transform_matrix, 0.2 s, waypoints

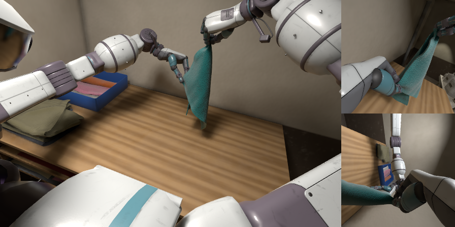R 806 -128 480, 70 26 -66, -34 94 1, 0, tips 26 49 153, 30 68 156, 7 55 152. L 847 -28 273, -54 -54 -64, -69 73 -3, 0, tips 20 -50 154, 28 -68 155, 5 -63 154. Base. Camera 18 -248 683, 77 24 -58, 36 -93 9
right matrix: -0.625 -0.340 0.703 0.806 -0.219 0.940 0.260 -0.128 -0.750 0.009 -0.662 0.480; gripper: 0.000; thumb: 0.026 0.049 0.153; index: 0.030 0.068 0.156; middle: 0.007 0.055 0.152
left matrix: -0.484 -0.687 -0.541 0.847 -0.426 0.726 -0.540 -0.028 0.764 -0.031 -0.644 0.273; gripper: 0.000; thumb: 0.020 -0.050 0.154; index: 0.028 -0.068 0.155; middle: 0.005 -0.063 0.154
base: 0.000 0.000 0.000

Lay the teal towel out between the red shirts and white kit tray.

right matrix: -0.644 -0.240 0.726 0.812 -0.152 0.971 0.185 -0.128 -0.750 0.009 -0.662 0.479; thumb: 0.026 0.081 0.137; index: 0.029 0.041 0.143; middle: 0.007 0.049 0.148
left matrix: -0.468 -0.724 -0.507 0.852 -0.449 0.689 -0.569 -0.018 0.761 -0.038 -0.647 0.278; gripper: 0.001; thumb: 0.026 -0.089 0.136; index: 0.029 -0.043 0.144; middle: 0.007 -0.052 0.148
